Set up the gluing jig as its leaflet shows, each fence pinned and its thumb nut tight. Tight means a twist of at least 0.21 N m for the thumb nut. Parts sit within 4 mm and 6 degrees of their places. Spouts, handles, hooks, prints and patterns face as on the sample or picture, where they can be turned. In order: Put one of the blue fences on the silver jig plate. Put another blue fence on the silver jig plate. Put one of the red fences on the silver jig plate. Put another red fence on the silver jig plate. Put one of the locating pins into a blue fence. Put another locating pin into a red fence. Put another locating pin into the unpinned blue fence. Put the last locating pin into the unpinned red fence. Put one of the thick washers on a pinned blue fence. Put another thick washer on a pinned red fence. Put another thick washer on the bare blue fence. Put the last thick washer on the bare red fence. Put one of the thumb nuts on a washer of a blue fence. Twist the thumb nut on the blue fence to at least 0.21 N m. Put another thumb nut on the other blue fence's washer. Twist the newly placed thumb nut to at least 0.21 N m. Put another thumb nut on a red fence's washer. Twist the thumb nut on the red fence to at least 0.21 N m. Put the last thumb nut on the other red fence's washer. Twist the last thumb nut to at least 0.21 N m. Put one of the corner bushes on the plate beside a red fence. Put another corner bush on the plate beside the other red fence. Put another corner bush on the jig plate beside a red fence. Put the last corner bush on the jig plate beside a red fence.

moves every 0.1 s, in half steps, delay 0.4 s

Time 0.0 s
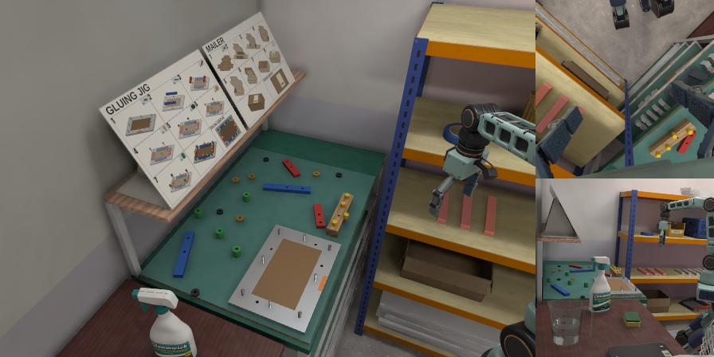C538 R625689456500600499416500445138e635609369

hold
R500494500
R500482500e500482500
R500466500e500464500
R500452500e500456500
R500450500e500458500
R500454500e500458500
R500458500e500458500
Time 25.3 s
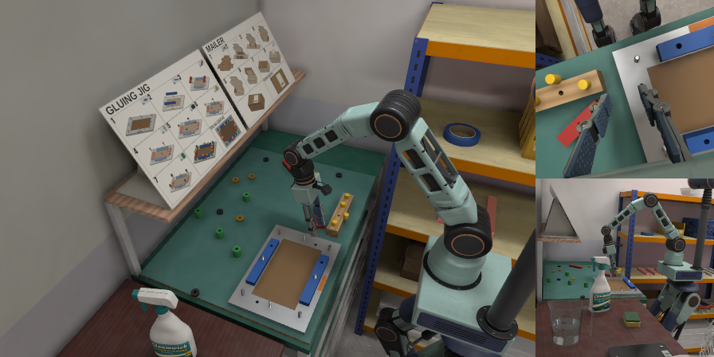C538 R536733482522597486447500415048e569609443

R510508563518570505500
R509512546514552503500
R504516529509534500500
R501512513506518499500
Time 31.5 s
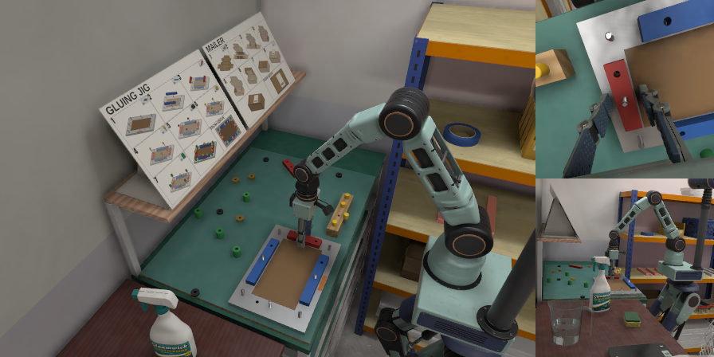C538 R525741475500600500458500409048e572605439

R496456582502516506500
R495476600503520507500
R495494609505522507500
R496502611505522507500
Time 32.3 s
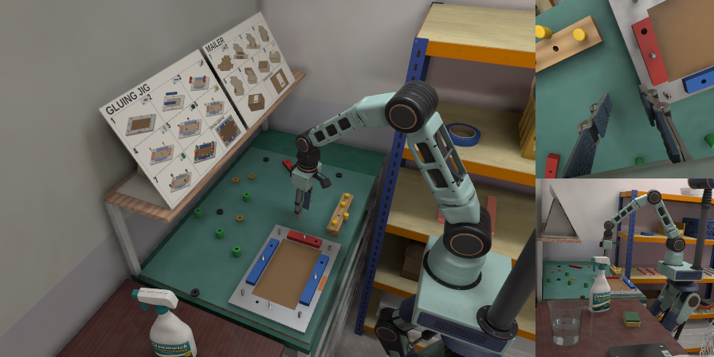C538 R524727497495600503445500417048e577604444

R493510614508522508500
R493508614509522507500
R492508612509522507500
R492508612509522505500
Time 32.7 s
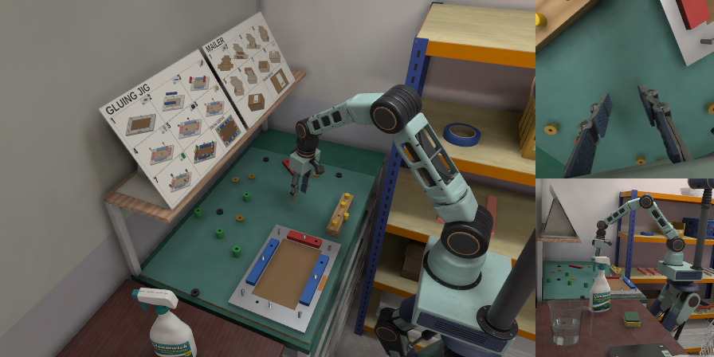C538 R523729522491599508431500427048e572612456

R494510616509524505500
R493510614509524507500
R493510604509520505500
R493510590509516505500
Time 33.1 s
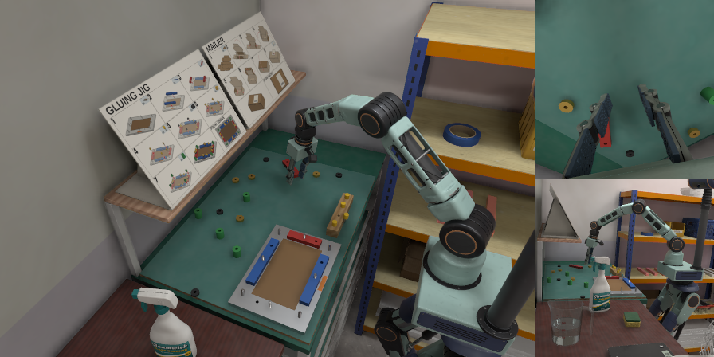C538 R521731547489598514420500440048e568623468

R496516565506512504500
R497516538505508502500
R496510517
hold
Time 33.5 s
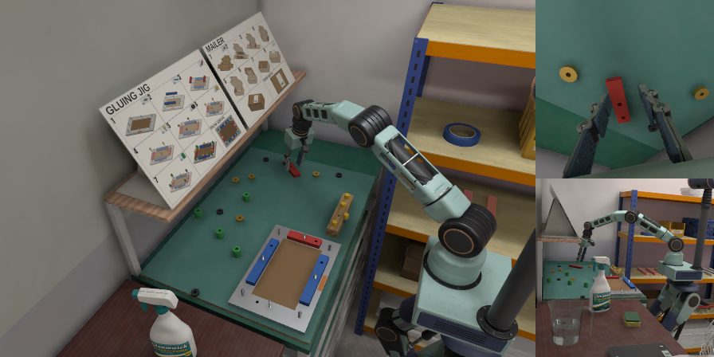C538 R519733571489597521411500454048e566640481

hold
hold
R498520501
R496538506
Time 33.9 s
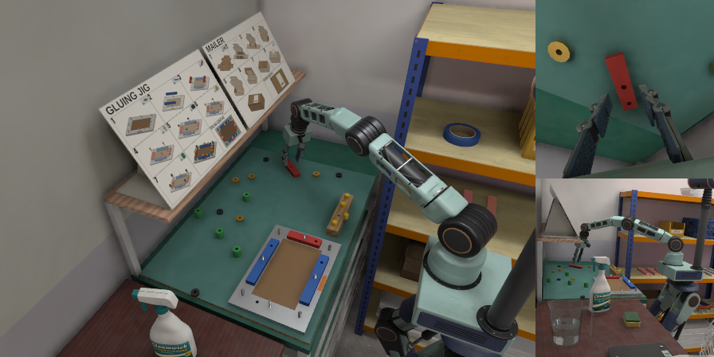C538 R519736581489596525408500460048e567650487

R497542508
R498532505
R499516503
hold
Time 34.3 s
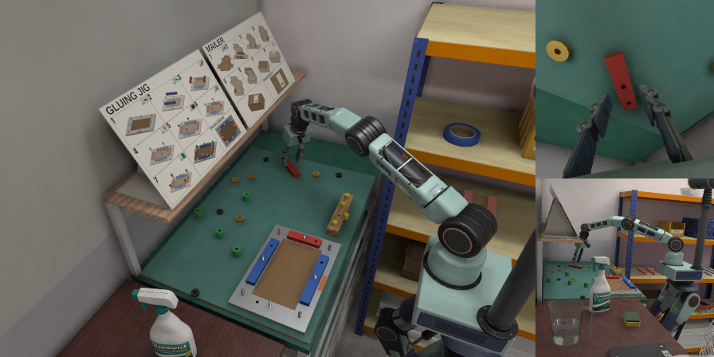C538 R518737581489596525409500460048e567650487

hold
R500500500
R500500500500500500460
R500500500500500500460
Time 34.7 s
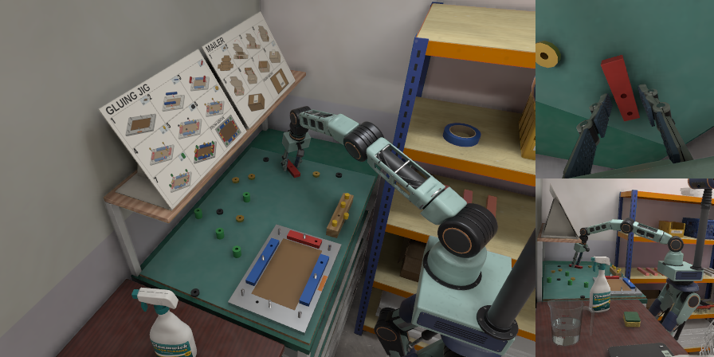C538 R518744582489596525409500460048e566655489

R500500500500500500460
R500500500500500500460
hold
hold
hold
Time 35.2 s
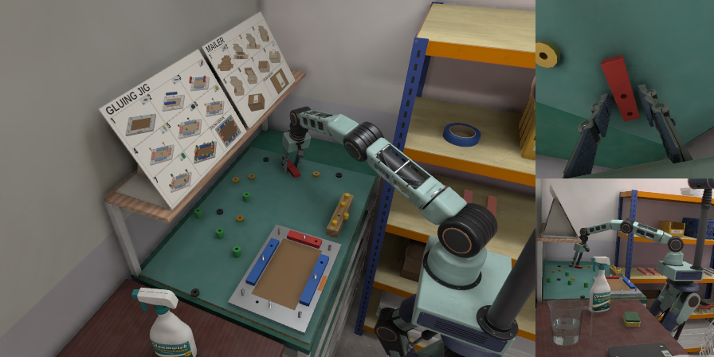C538 R518744582489596525409500460041e566655489

hold
R501486487
R499470468500498500500
R491464434500492500500e483420446
R486472403500488500500
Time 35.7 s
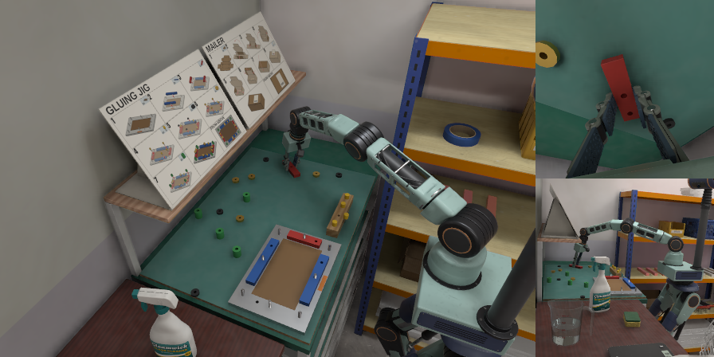C538 R518744582489596525409500460029e566655489

R483480385500486500500
R485484380497486499500
R483488376497486497500
R482490379499486498500
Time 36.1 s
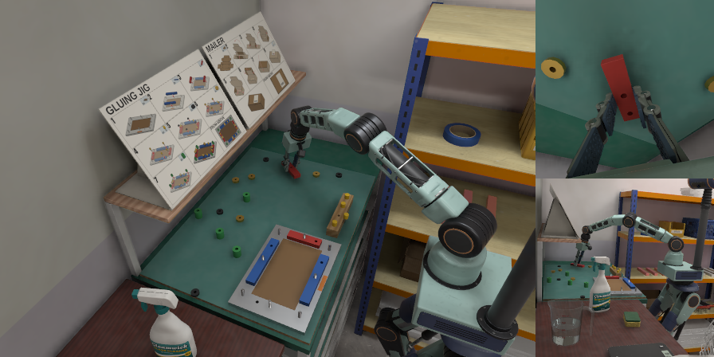C538 R517739572487596525410500456029e565645483

R484488378499486498500
R483486376497484499500
R484486378497484499500
R482488379497486499500
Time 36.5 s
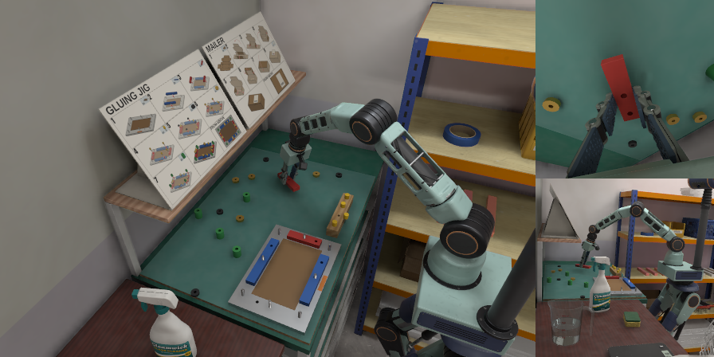C538 R513735546485596524415500447029e564626466

R483488381497486499500
R483488381499486498500
R482486379499484498500
R483486381497484499500
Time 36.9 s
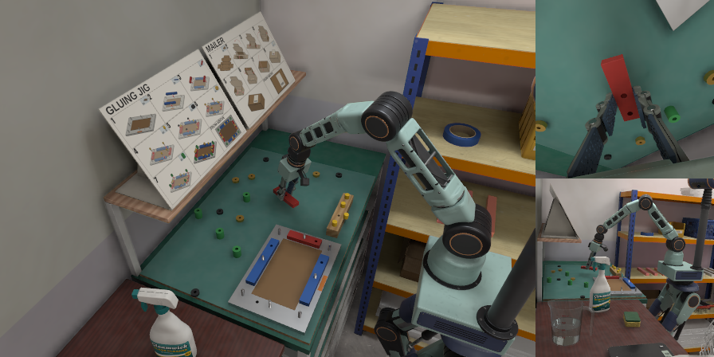C538 R510732519482596522422500437029e567613450

R483488381497486499500
R482486379498486501500
R482486377500484500500
R482486379499484498500e518488442
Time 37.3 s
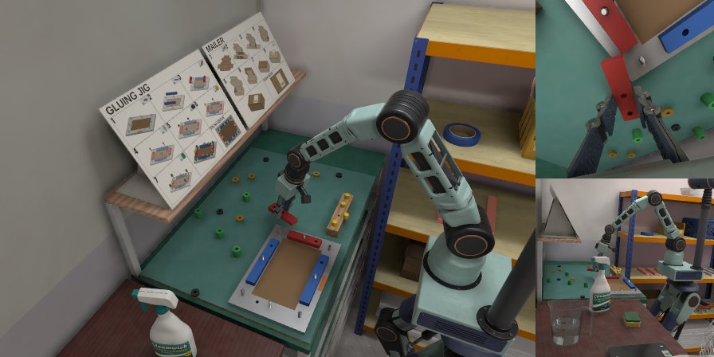C538 R506729493480596520430500429029e571606436

R482486379497486499500
R482486379498486501500
R483486381500486500500
R483488381500484500500
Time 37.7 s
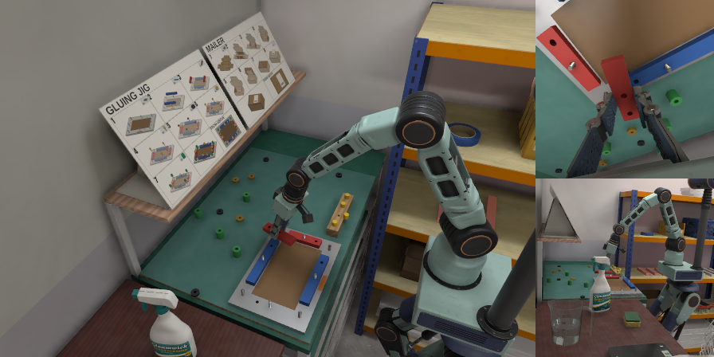C538 R503726466478596518438500421029e576601424

R482492383499484498500
R483498390497486499500
R486512403498488501500
R488524416498490501500
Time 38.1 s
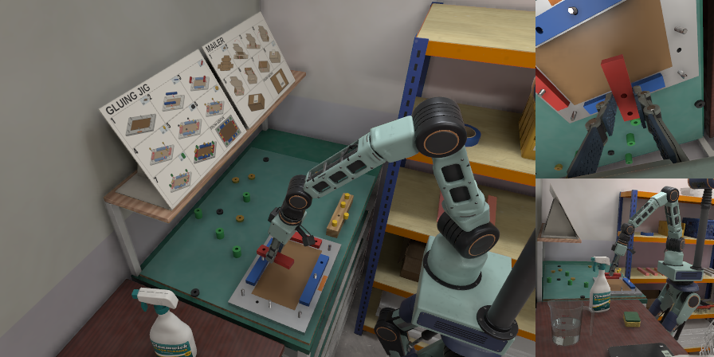C538 R499723440476596515447500415029e580599413

R492530447500494500500
R496532476
R499520492498498501500
hold
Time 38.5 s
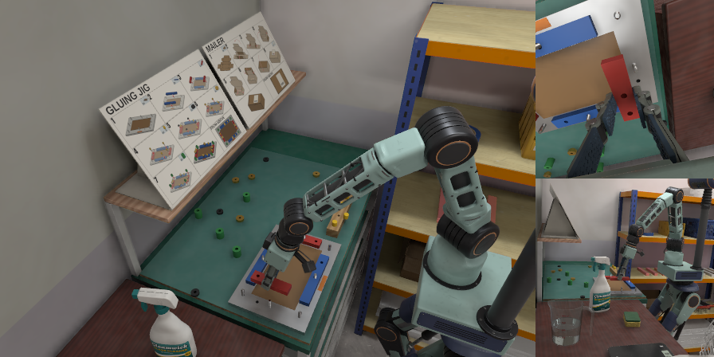C538 R496725417475596512456500410029e581600405

hold
R501500502
hold
R500506500
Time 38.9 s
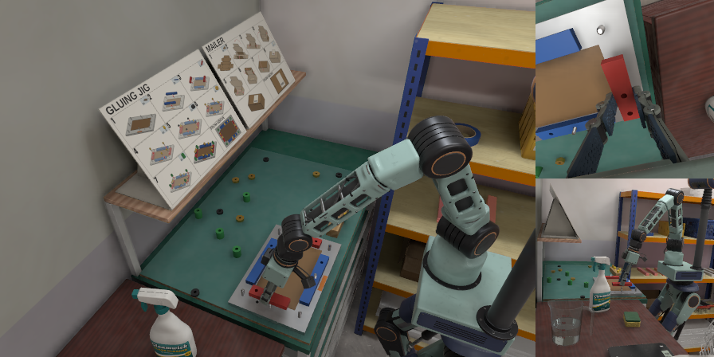C538 R495730412475596512458500409029e578603401

R500512500
R500518500
R500520500
R500526500
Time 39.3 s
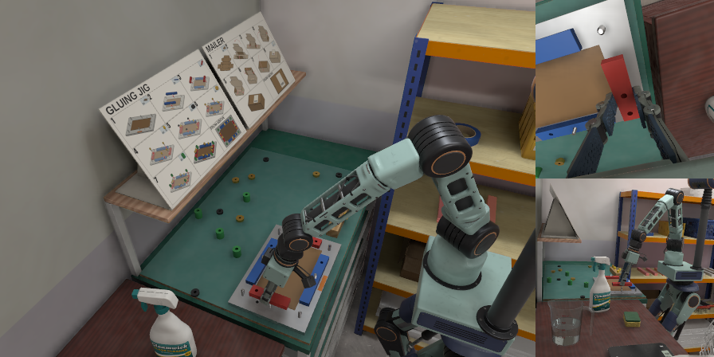C538 R495730412475596511458500409029e578603402

R499532498
R500528500
R500522500
R500510500
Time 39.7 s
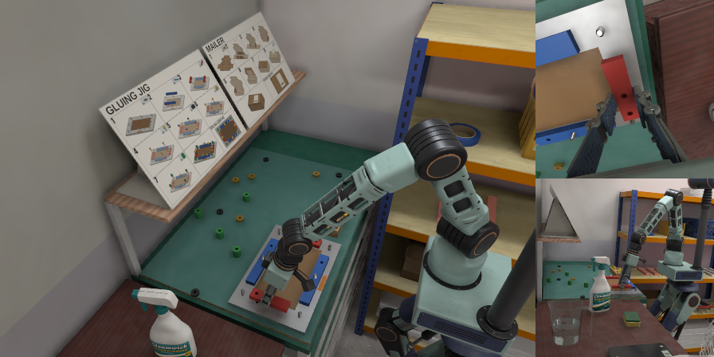C538 R495734412475596511458500409029e576604401

hold
hold
R500502500500500500512
hold
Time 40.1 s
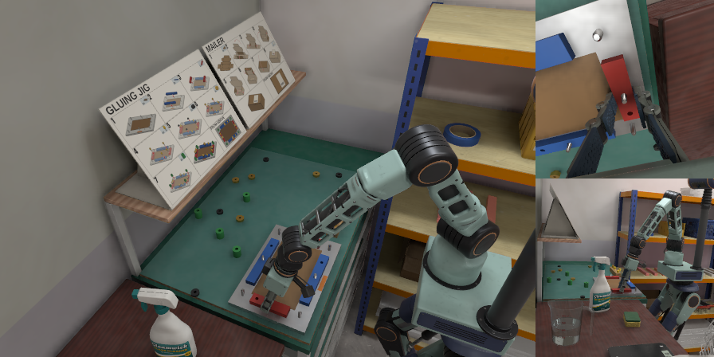C538 R495740412475596511458500409030e572607400

hold
hold
hold
hold
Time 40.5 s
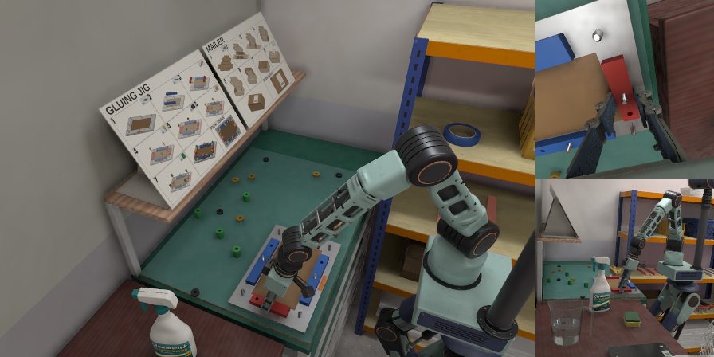C538 R495740412475596511458500409036e572607400

R500480500
R504460505
R520450526499500498500
R539454550498500496500
R556466569498500494500
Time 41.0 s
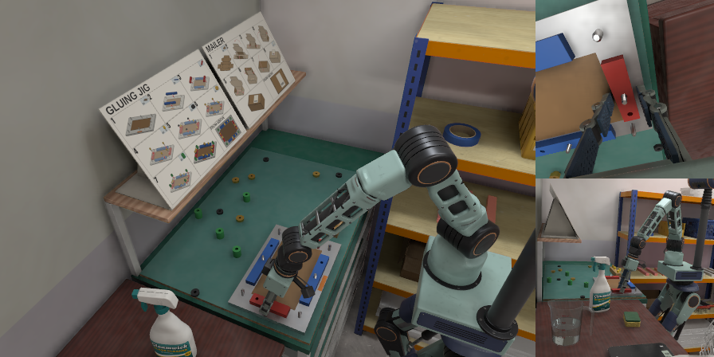C538 R495740412475596511458500409042e572607400

R566482581497502493500
R571492589496502491500
R573496593496502491500
R572498591498502490500
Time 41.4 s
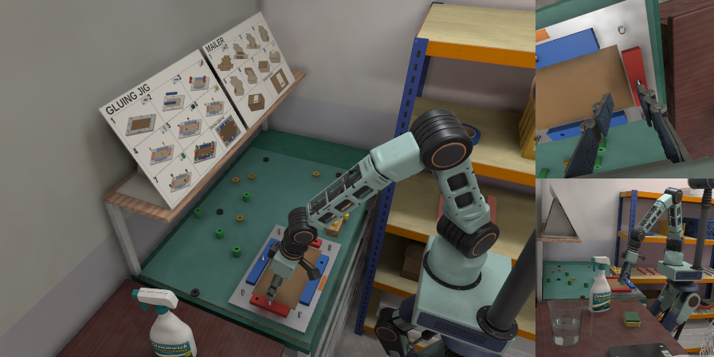C538 R501729419476597511458500409042e579601405

R574498590498502490500
R571498589497502493500
R572498591497502493500
R572496591498500490500
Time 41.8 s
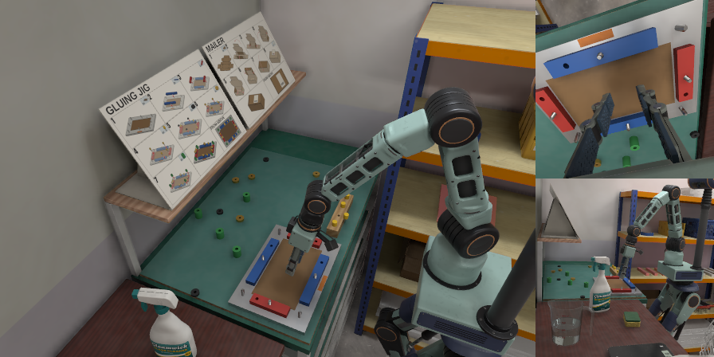C538 R516728439482598508457499410042e587596417

R572496591498500490500
R571498589499502492500
R572498591497502493500
R572498591496502491500e491506526
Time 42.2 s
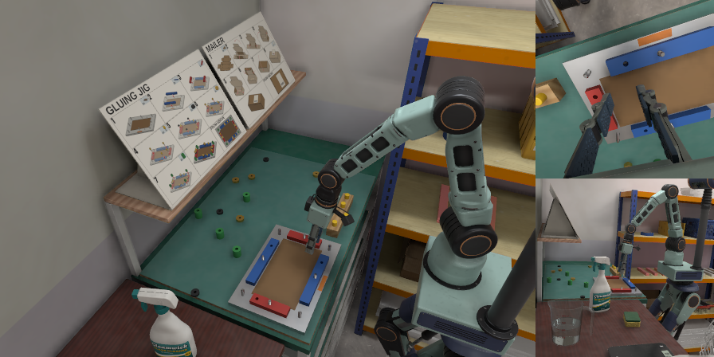C538 R532727458488599505456499410042e594594425

R569498588498502490500
R564500581499502492500
R560502574499502494500
R543508553500500496500
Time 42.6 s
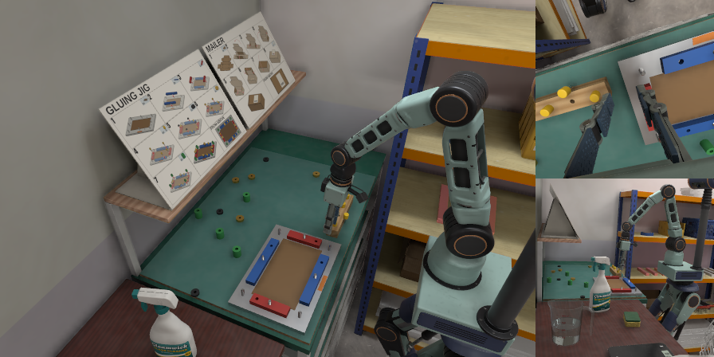C538 R548726478493600502455499411042e596593431

R522514530500500496500
R507510512
R502504504
hold
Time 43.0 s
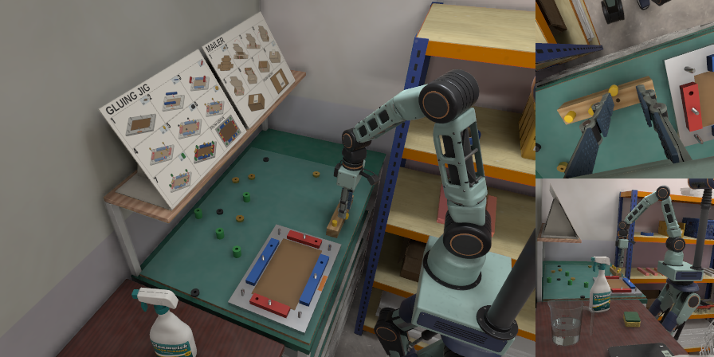C538 R561726495498600500454499411042e594595438

hold
R500518500500500500492
R500534500
R498538501
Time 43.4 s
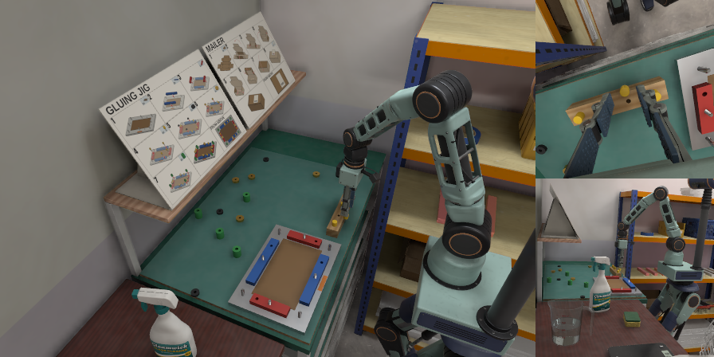C538 R563728498500600500454500411042e591597441

R500528500
R502516499
hold
hold
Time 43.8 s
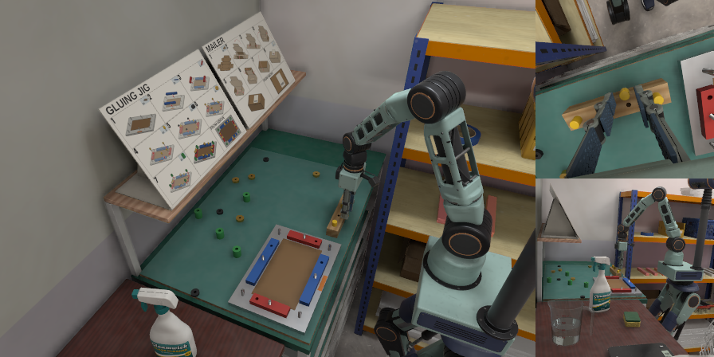C538 R563733498500600500454500411034e589598443

hold
R500500500500500500466
hold
hold
hold
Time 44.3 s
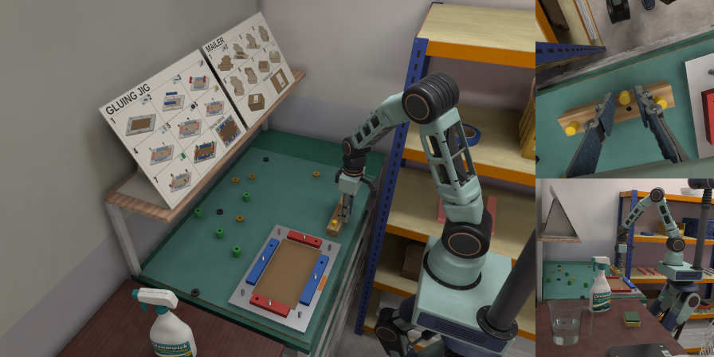C538 R563736498500600500454500411034e587599445

hold
hold
hold
hold
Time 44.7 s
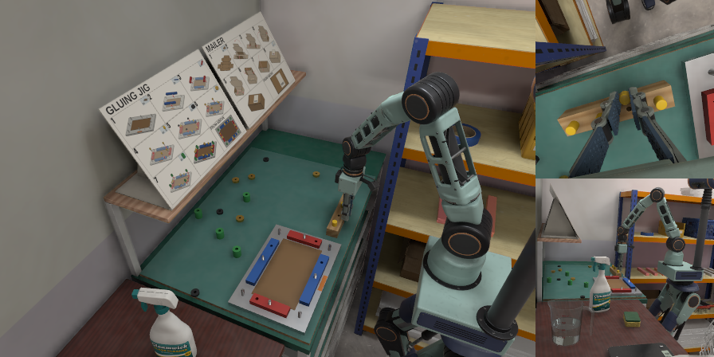C538 R563736498500600500454500411017e587599445

R499480498
R497458493
R487442475
R476438454
R463452429
R454472413
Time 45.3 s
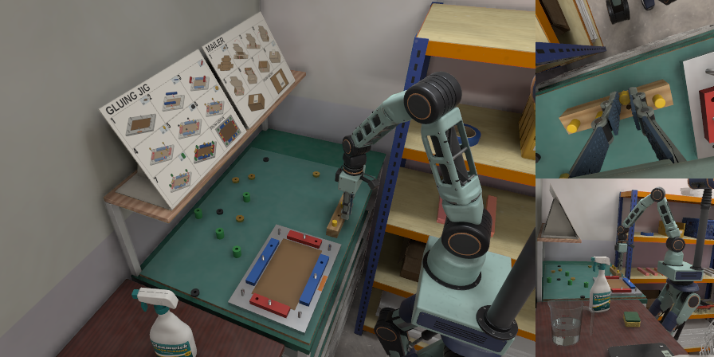C538 R563733497500600500454500411016e588599444

R450490404
R447502399
R447508399
R446512401
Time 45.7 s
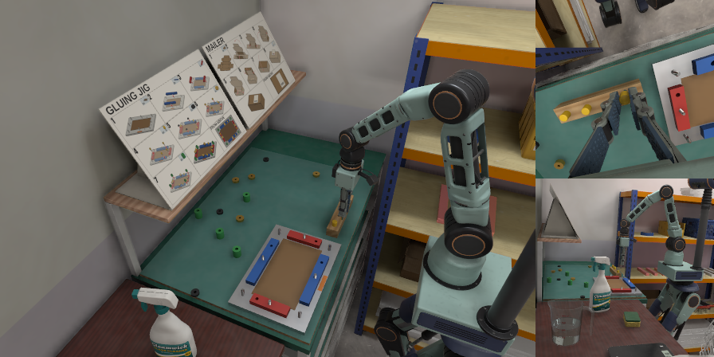C538 R557722486500600501454500411016e597594434

R450512410
R458514418
R471516443
R481518467
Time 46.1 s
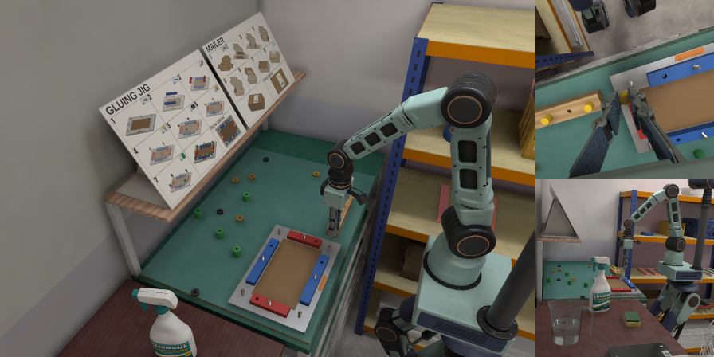C538 R546722464500600501454501411016e600592428

hold
R498504496
hold
hold
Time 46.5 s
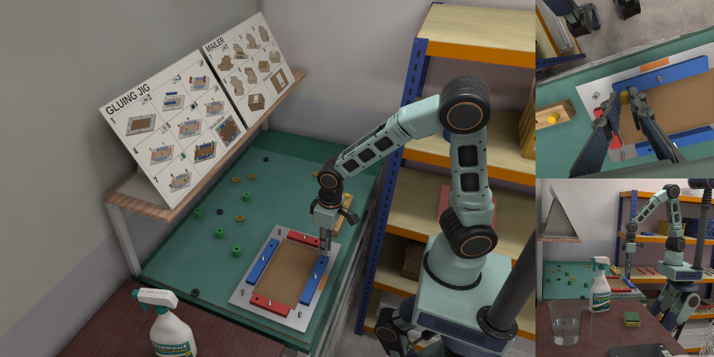C538 R538725449500600501454501411016e596593424

R499504503499500498500
R499506503498500494500
R497508503497500493500
R496510502498500494500e474508496
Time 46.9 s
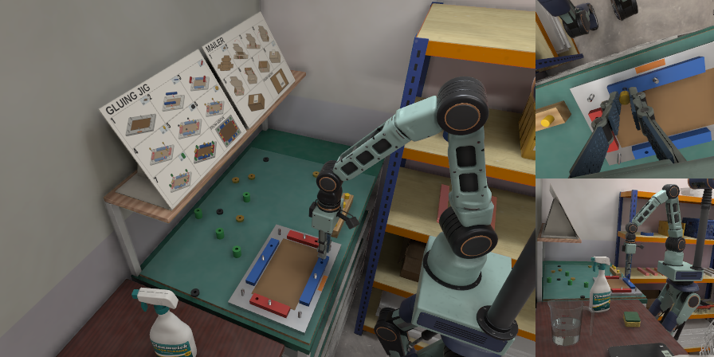C538 R537726448500600500454500411016e594593424

R498512501498500496500
R498514501
R501518502
R503522501
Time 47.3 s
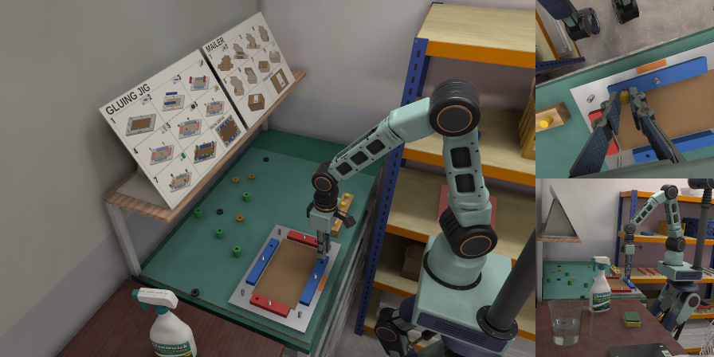C538 R537728448504600498454500411016e591594424

R502526499
R502528499
R500526500
R501520502
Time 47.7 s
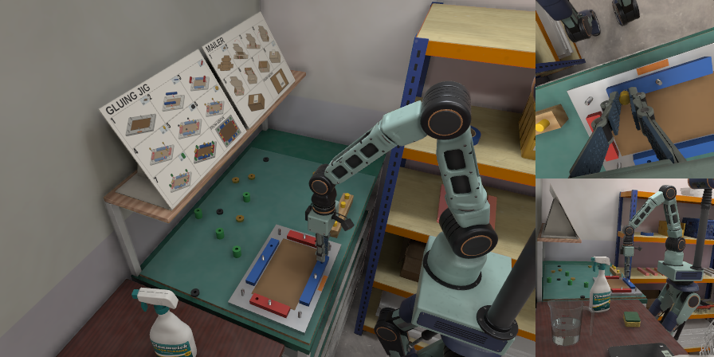C538 R537731448505600498454500411016e587596424

hold
hold
R500506500500500500517
hold
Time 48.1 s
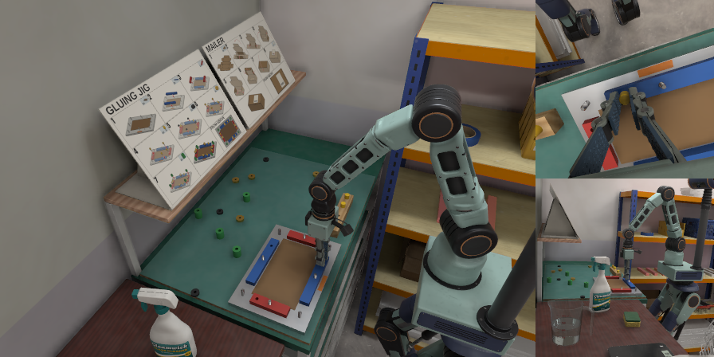C538 R537736448505600498454500411017e583597424

hold
hold
hold
hold
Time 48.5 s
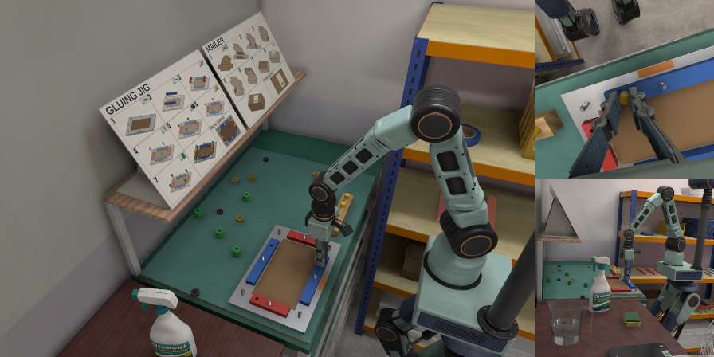C538 R537737448505600498454500411020e583598425

R500486500
R502468506
R512458528
R522462556501500502500
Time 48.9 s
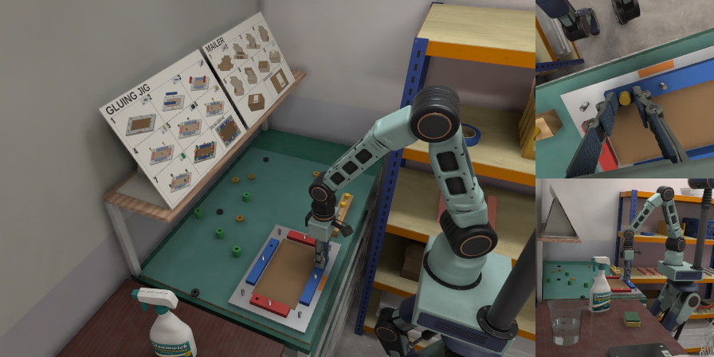C538 R537737448504600498454500411033e583598425

R530474579
R534484594502500504500
R537490600
R539492601503500503500
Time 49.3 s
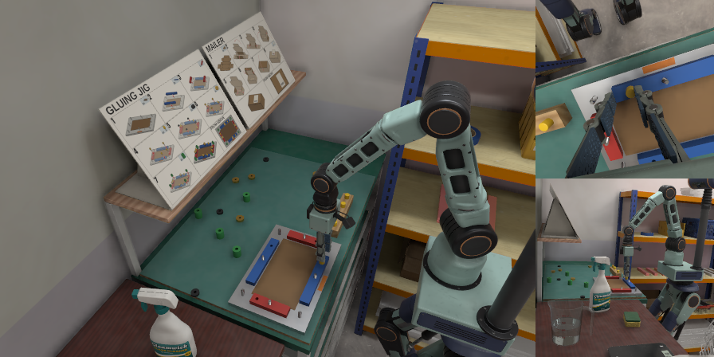C538 R538730452504600498454500411034e587596425

R536496593503500503500
R530500579
R520506557503500501500
R513510534
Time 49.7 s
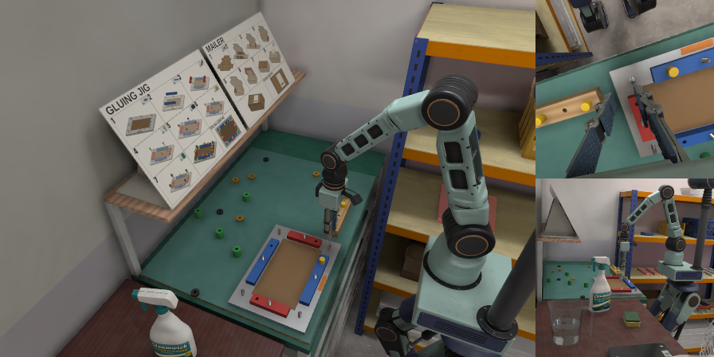C538 R546727473502600498454499411034e591595431

R504508514
hold
R500500500
hold
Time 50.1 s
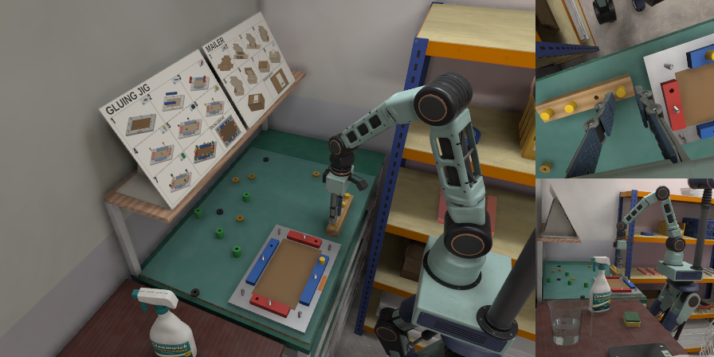C538 R552727488500600499454499411034e590596437

R500502500
R500518500
R500534500
R500538500
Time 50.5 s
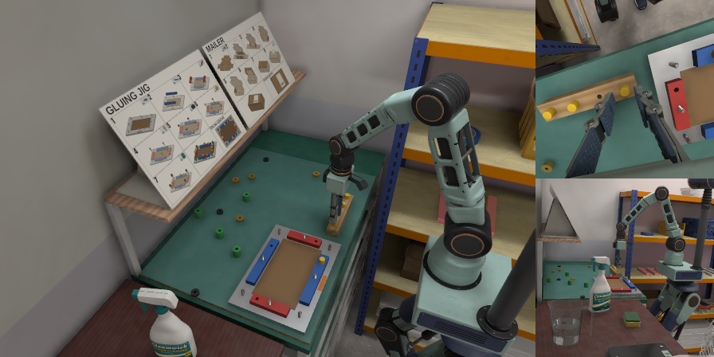C538 R552728489500600500454500411034e590596438

R500530500
R500516500
R500504500
hold
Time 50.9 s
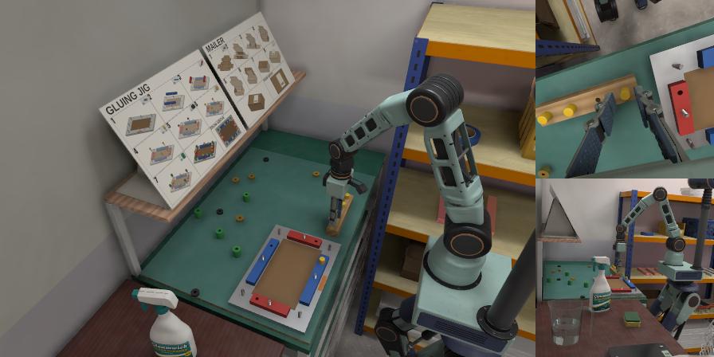C538 R552733489500600500454500411034e587598439

hold
R500500500500500500466
hold
hold
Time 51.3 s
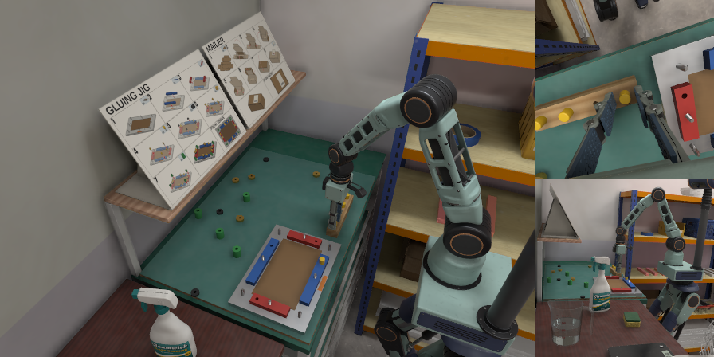C538 R552736489500600500454500411034e585599441

hold
hold
hold
hold
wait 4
